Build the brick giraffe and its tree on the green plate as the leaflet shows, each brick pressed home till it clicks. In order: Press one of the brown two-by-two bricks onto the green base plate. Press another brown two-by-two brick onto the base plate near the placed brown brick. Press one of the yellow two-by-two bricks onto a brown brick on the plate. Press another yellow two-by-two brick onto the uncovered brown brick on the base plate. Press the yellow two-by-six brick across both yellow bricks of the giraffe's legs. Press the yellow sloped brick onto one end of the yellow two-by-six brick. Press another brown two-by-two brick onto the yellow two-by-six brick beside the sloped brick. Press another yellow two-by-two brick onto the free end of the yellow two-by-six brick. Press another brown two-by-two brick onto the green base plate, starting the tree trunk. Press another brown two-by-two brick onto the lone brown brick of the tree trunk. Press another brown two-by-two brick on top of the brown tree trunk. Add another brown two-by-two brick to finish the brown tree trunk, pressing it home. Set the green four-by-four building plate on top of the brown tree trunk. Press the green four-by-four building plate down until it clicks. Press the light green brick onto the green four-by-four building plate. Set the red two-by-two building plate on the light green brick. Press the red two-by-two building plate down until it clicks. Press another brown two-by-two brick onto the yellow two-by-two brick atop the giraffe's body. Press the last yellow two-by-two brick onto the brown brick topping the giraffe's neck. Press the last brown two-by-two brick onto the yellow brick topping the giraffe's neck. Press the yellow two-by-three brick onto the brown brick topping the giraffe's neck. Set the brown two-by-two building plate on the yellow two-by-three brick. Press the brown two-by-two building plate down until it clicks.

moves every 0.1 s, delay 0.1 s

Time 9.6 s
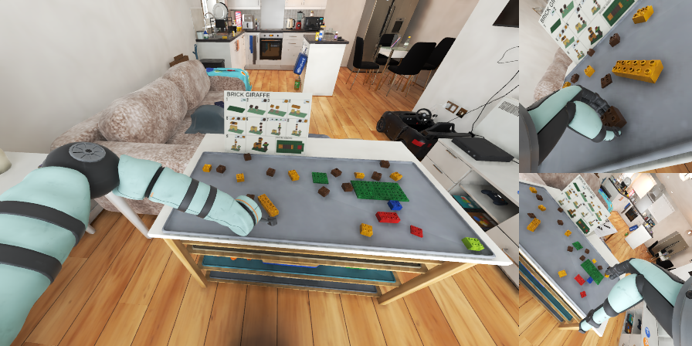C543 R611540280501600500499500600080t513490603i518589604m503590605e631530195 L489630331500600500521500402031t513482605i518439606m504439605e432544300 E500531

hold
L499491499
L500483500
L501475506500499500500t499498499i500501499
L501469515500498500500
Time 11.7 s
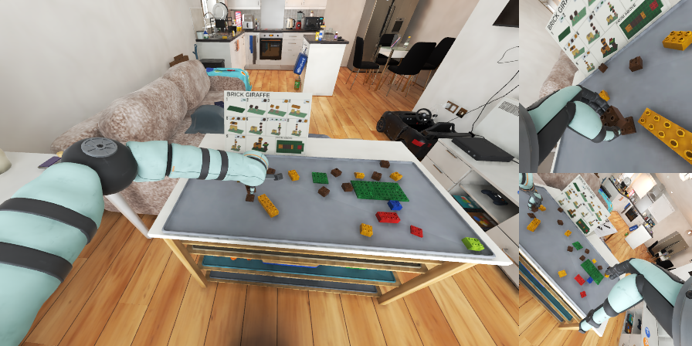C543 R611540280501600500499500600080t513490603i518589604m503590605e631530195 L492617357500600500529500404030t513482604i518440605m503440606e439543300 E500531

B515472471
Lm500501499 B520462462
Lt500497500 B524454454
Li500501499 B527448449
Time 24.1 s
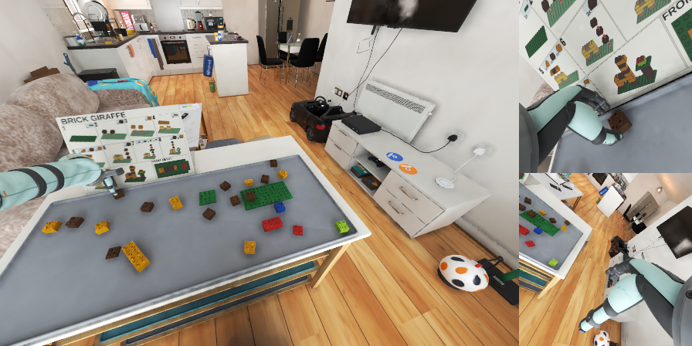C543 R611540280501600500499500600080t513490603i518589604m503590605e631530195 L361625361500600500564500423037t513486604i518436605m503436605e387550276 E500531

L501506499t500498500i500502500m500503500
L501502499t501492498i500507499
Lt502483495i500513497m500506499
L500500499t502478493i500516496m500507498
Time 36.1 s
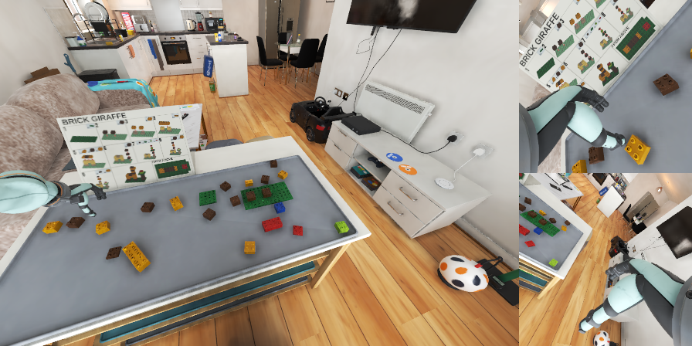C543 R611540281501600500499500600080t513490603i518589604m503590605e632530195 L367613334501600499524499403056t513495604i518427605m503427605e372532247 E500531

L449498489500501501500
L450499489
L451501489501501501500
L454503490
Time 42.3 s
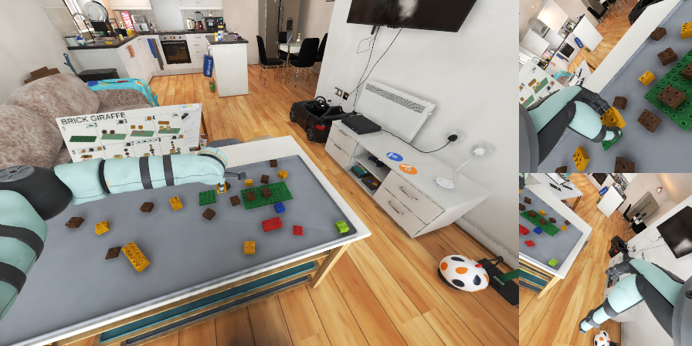C543 R611540280501600500499500600080t513490603i518589604m503590605e631530195 L470611354499600500526500404030t513482605i518440606m503440605e410551293 E500531

L548500508501500500500
L540505507
L530509505
L515512502
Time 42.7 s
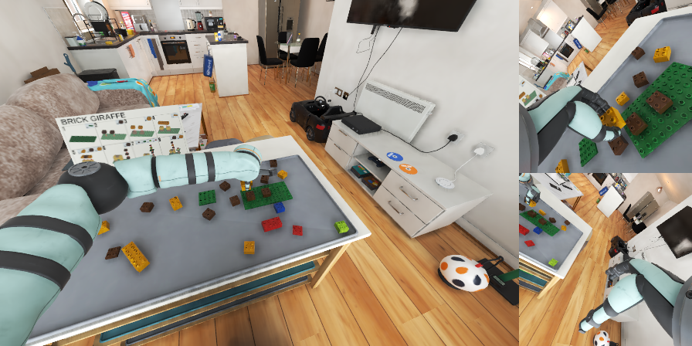C543 R611540280501600500499500600080t513490603i518589604m503590605e631530195 L490613358499600500527500404030t513482605i518440606m503440605e429554299 E500531

L503512500
L499507499
hold
hold
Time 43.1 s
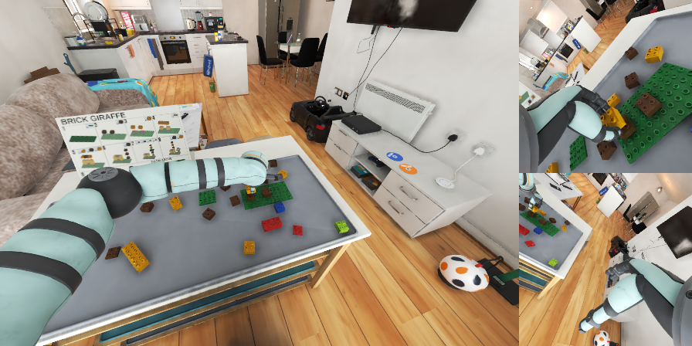C543 R610540280501600500499500600080t513490603i518589604m503590605e631530195 L493617358500600500527500404030t513482605i518440606m503440605e434558299 E500531

hold
hold
L498498499
L497498498
hold
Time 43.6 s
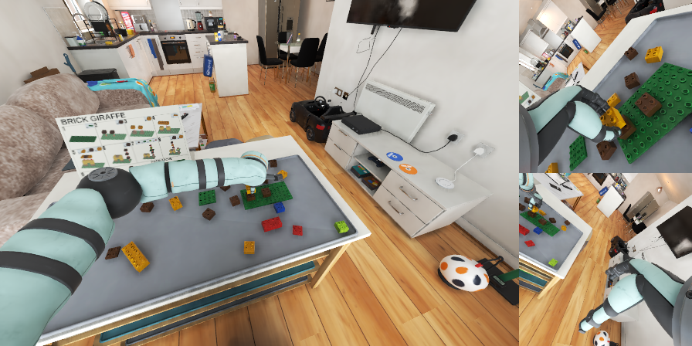C543 R610540280500600500499500600080t513490603i518589604m503590605e631530195 L492617358500600501527501404030t513482605i518440606m503440605e434558299 E500531

L498499499
hold
hold
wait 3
L499504499500497501500
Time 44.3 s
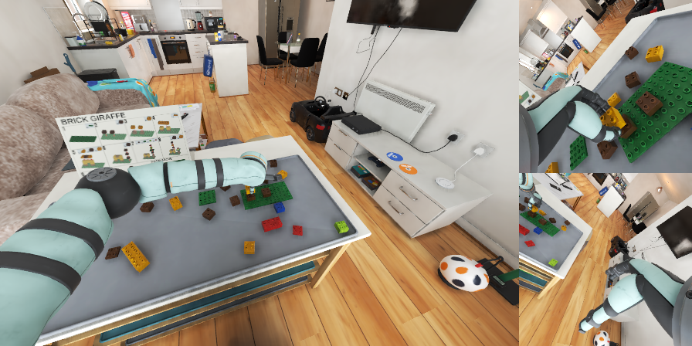C543 R610540280501600500499500600080t513490603i518589604m503590605e631530195 L492617358500600500527501404030t513482605i518440606m503440605e434558299 E500531

L499510500501496501500
L500509500501498501500e507503500
L499506499
L499504499
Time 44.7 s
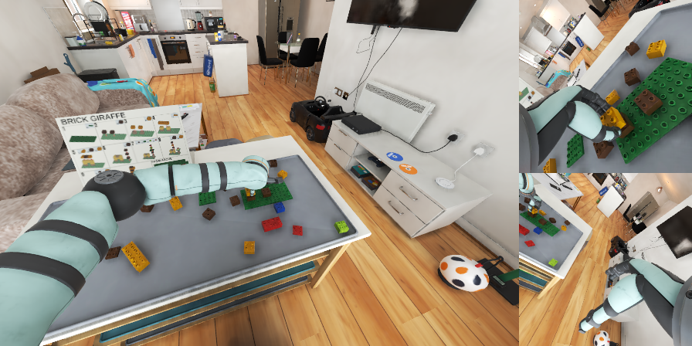C543 R611540280501600500499500600080t513490603i518589604m503590605e631530195 L492621358498600501530502405030t513482605i518440606m503440605e436559299 E500531

L499503499
L499502499
hold
hold
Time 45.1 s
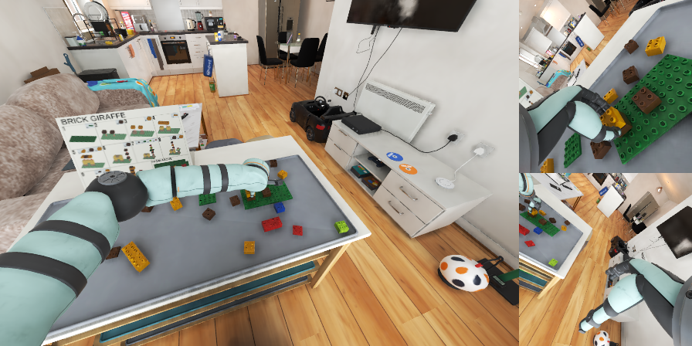C543 R610540280501600500499500600080t513490603i518589604m503590605e631530195 L492623358498600501530502405030t513482605i518440606m503440605e436560299 E500531

hold
Lt501489498i500506499m500503500
L499500499t502476493i499515496m500507498
Lt504464485i499523492m501512496
Lt505462482i499525490m501513495
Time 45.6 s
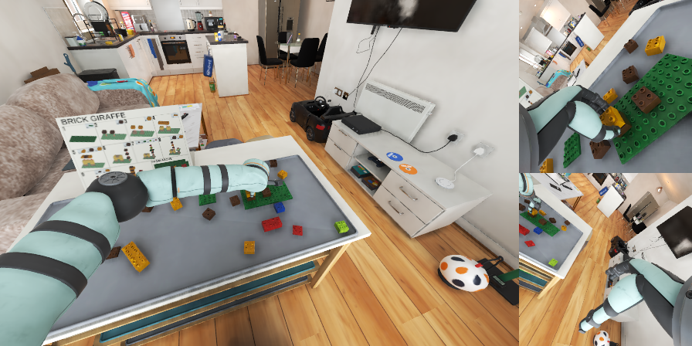C543 R610540280501600500499500600080t513490603i518589604m503590605e631530195 L492623358498600501530502405027t513480604i518441605m503441605e436560299 E500531

L499500499t505462482i499526489m501514495
L499502499
L499504499m500515495
L500507499
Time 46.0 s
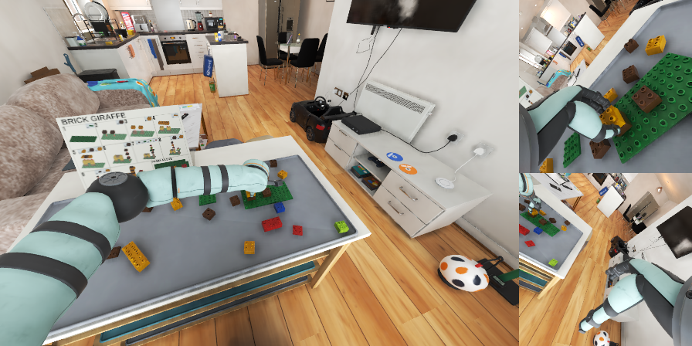C543 R610540280501600500499500600080t513490603i518589604m503590605e631530195 L492623359498600501531502405025t514480604i523443605m505441605e436560300 E500531

L500509499
L500508499
hold
hold
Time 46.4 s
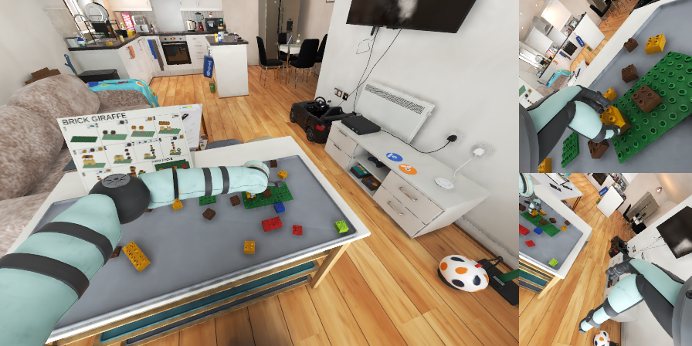C542 R611540281501600500499500600080t513490603i518589604m503590605e631530196 L492624359498600502531502405025t514480604i523443605m505441605e437562300 E500531

hold
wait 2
Re504509507
Re508519515
Re509523519
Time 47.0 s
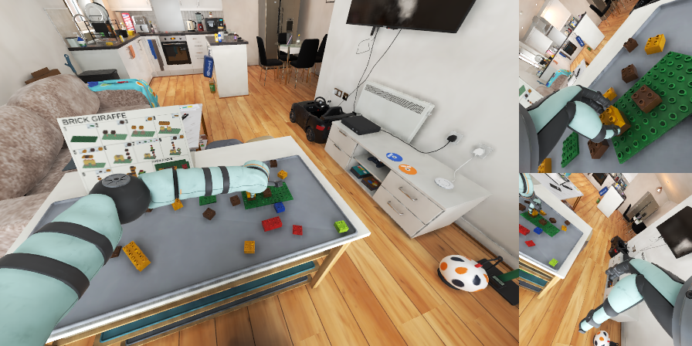C542 R611540281501600500499500600080t513490603i518589604m503590605e632532198 L492624359498600502531502405025t513480604i523443605m504441605e437562300 E500531

Re508522519
Re507521519
Re505518520
Re504517521
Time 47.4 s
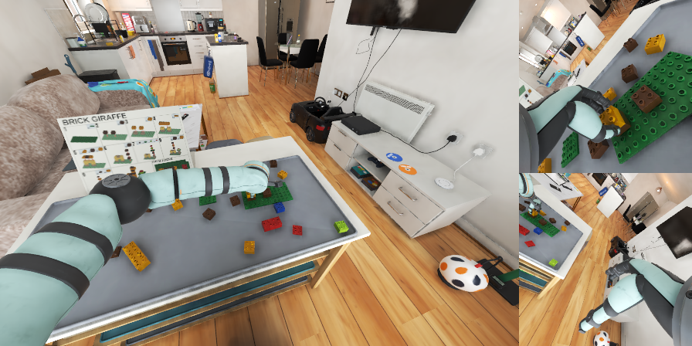C542 R611541281500600500499500600080t513490603i518589604m503590605e635542206 L492625359498600502531502405025t513480604i523443605m504441605e437562300 E500531

Re504518520
Re503516519
Re502514520
R499499500e501514521
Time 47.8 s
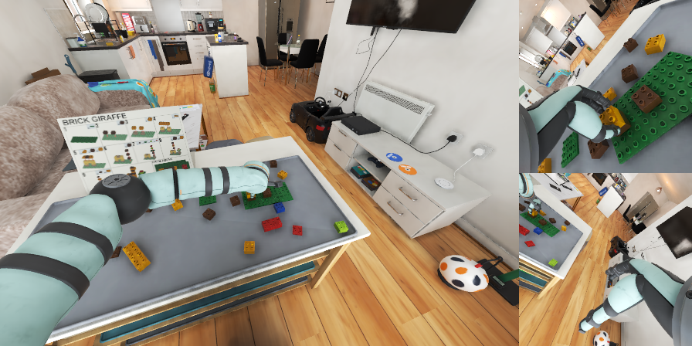C542 R611541281500600500499500600080t513490603i518589604m503590605e637550215 L492625359498600502531502405025t513480604i523443605m504442605e437562300 E500531

Re500513520 Le501504500
Re500513519
Rt500501500i500499500m500499500e499510518 Lt503465485i493523491m499512496
R496494501t500506501i500494501m500493500 L499504498t501482495i496510497m500505498
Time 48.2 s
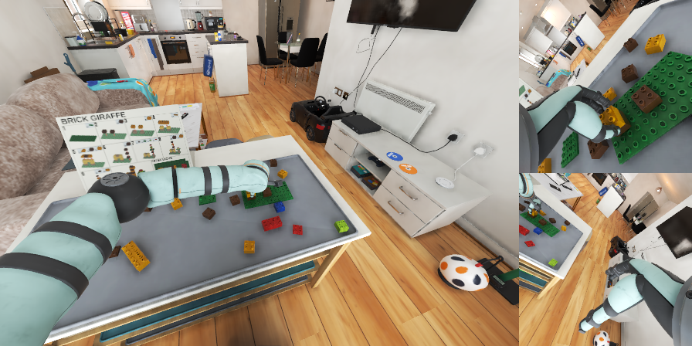C543 R611540280501600500499500600080t513490603i518589604m503590605e637555223 L492624359498600502531502405025t513480604i523444605m504442605e437561300 E500531

R491488502t500511501i500489501m500488500e500490510 L499500498t501500500i502500500m501500500
R479491505t500514501i500486501m500488500e500488510 L498498498t502501500i506500500m501499500
R467498510t500505500i500495500m500498500e499487512 L498498499t501502500i503499500m501499500
R461507514t500513500i500492500m500496500e498490516 L499497499t500502500i502499500m500498500e502501500
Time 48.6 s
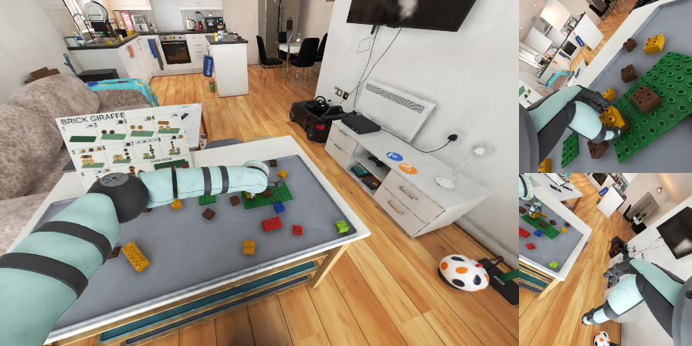C543 R606538282501600500499500600066t513500605i518578606m503579605e636552228 L492624358498600501531502405029t513482605i522441605m505440605e436561299 E500531

R458514518t500502500i500499500m500497500e497491519 Lt500503500i501497500m500496500e502500500
R457518521t500502500i500498500m500495500e497488520 L500491498t500509500i498490500m499491500
R458520522m500497500e497486518 L499484498t500512500i498486500m499487500
R460519521m500498500 L494479496500501500500t500509500i497490500m499491500
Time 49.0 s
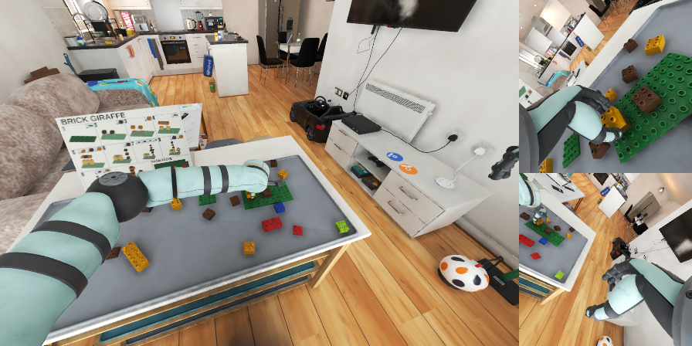C543 R589543290501600499499501600055t513506605i518573606m503575605e636546235 L492622358498600501530502405037t513486605i524438605m504436605e436560299 E500531

R462517520 L488475492500504500500i496495500
R465516518e492467509 L483477488500506499500
R471514515e492488523 L479483485500506500500i497499500
R474512514e493511539 L477489484499506500500
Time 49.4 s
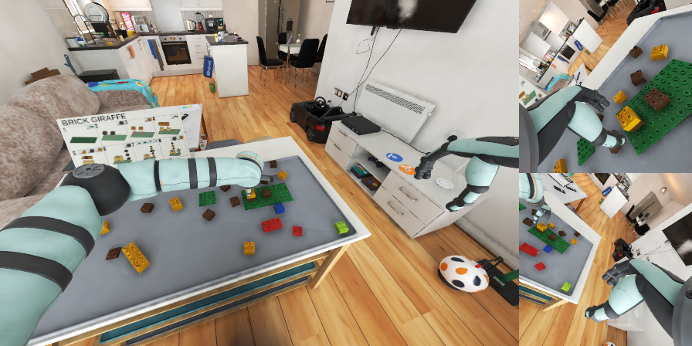C543 R573552299502600499499501600055t513505605i518573606m503574605e632532239 L488613356499600502525502403055t513495605i519427605m504427605e428554299 E500531

R473512514e490516545 L475491483499507500500
R467516514e483519552 L469493478499509500500
R460519514 L461494473499512500500
R455521512 L457495471499514500500
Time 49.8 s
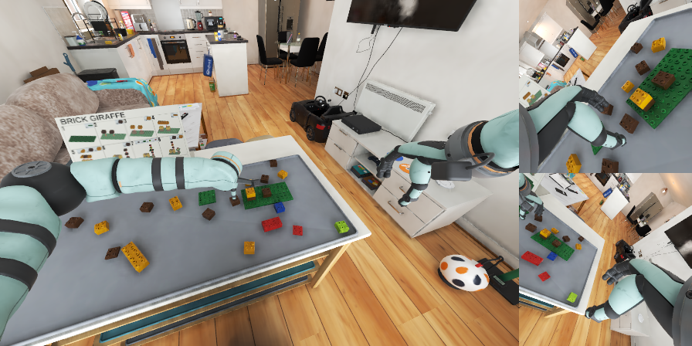C543 R560558305501600499499501600055t513505605i518573606m503574605e627537258 L476609347499600502514502401056t513495605i518427605m504427605e412550294 E500531

R454523509 L456496470499515500500
R455523505 L457496470499515500500
R455524501 L458497471499515500500
R455525498 L458497471499516500500
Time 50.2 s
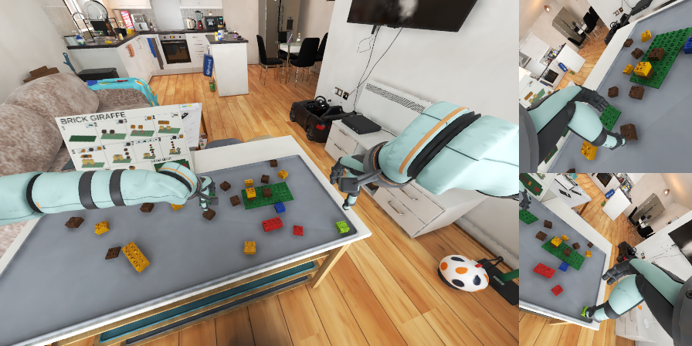C543 R541569310501600500499500600055t513505605i518573606m503574605e614541279 L459607334499600501492501400056t513495605i518427605m504427605e391547279 E500531

R456525495 L458497471499516499500
R456524493e457513527 L458497470499515499500
R457524492500500501500e456515523 L458496470499515500500
R459526493e456517519 L458496471499515500500
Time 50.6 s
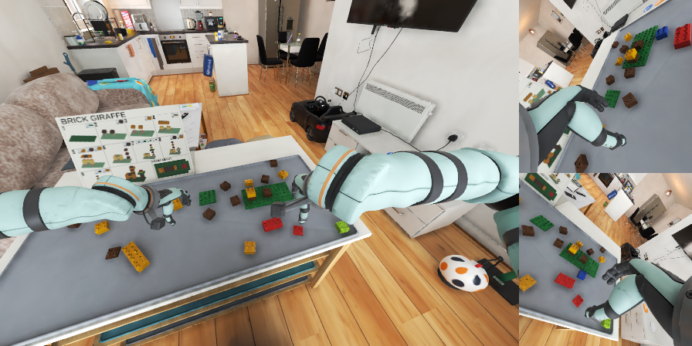C543 R521581309501600500499500600055t513505605i518573606m503574605e595545293 L440607322500600501469501405056t513495605i518427605m504427605e375540257 E500531

R460529495e457522515 L458497471499514500500
R463532498e461528509 L460497472499513500500
R467536501e467534503 L461496473499511500500
R474540502e476540498 L467496477500508500500
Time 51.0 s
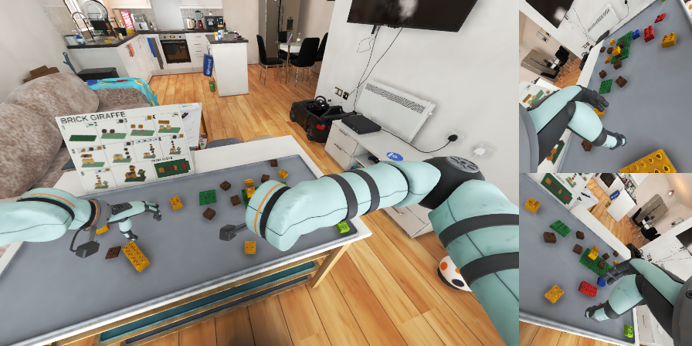C543 R503594307501600500499500600055t513505605i518573606m503574605e576552300 L422606309500600500449500414056t513495605i518427605m504427605e371530236 E500531

R482541502e484542495 L474497482500506500500
R490538502e492541492 L481498487500504500500
R496533501e498537489 L488498491500503500500
R500523500e501525491 L495498495
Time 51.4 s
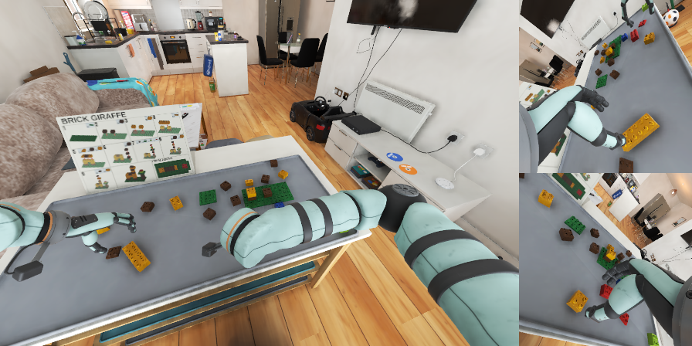C543 R494612308501600500499500600055t513505605i518573606m503574605e567569298 L410605301501600501441501419056t513495605i518427605m504427605e372524224 E500531

R501514499 L499498498
R501507499
hold
R502499499
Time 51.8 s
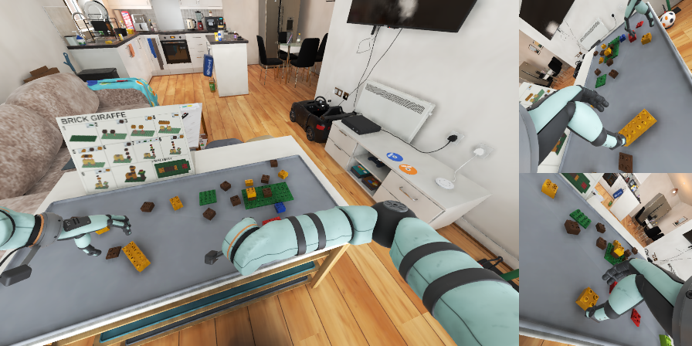C543 R493620308500600500499500600055t513505605i518573606m503574605e567576296 L408605300501600500440501420056t513495605i518427605m504427605e372524223 E500531

hold
hold
hold
R501498499 L502499499
R501497499
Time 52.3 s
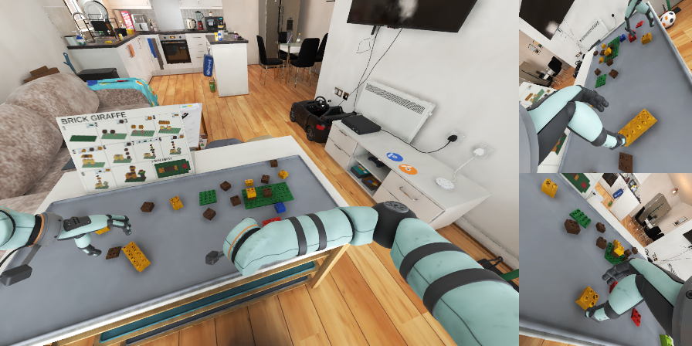C543 R493620308500600500499500600055t513505605i518573606m503574605e568576296 L408605300501600500440501420056t513495605i518427605m504427605e372524223 E500531

L502499498
hold
L501498499
hold
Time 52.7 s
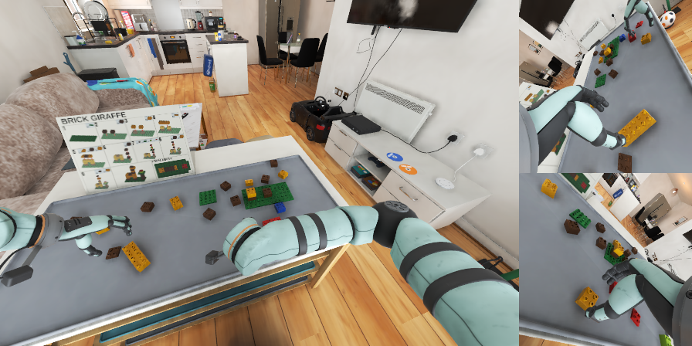C543 R494619308500600500499500600055t513505605i518573606m503574605e568576296 L409605300501600500440501420056t513495605i518427605m504427605e372524223 E500531

hold
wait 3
R503507498500501500500t500504500i500497500m500495500
R504515498t500509500i500491500m500490500
R503518499t500511500i500489500m500488500
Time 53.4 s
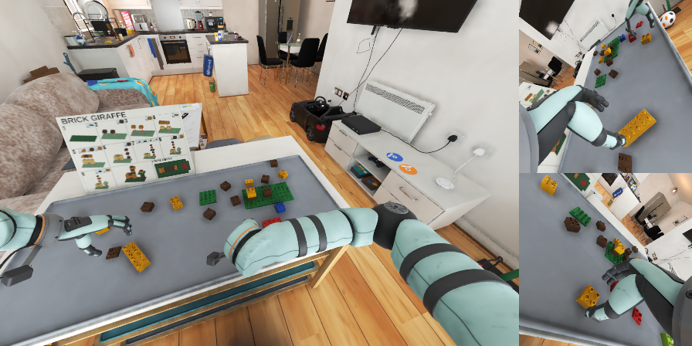C543 R494622308500600500500500600052t513507605i518572606m504571605e568577295 L409605300501600500440501420056t513495605i518427605m504427605e372524223 E500531

R502518499501500501500t500503500i500496500m500499500
R501513499t500510498i500494499m500496499
R501508499t500501500i500497500m500497500
Rt500503500i500496500
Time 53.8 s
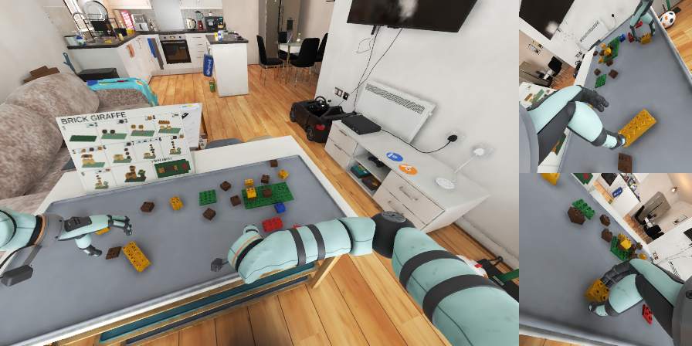C543 R494629308500600500500500600034t513517604i518563605m504564605e569582293 L409605300501600500440501420056t513495605i518427605m504427605e372524223 E500531

Rt501509499i500493499m500497500
Rt502522494i500485496m500493498
Rt500501500i500498500m500499500
Rt500507499i500494499m500496499
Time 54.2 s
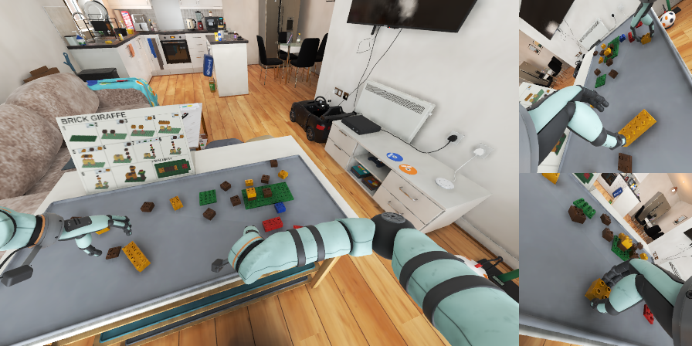C543 R494630308500600500500500600027t513520604i518559605m504560605e569582293 L409605300501600500440501420056t513495605i518427605m504427605e372524223 E500531

Rt501511498i499491498m500495499
Rt501509498i499493498m500497499
Rt500507499i500494499m500497500
R501497499t500505499i500496499
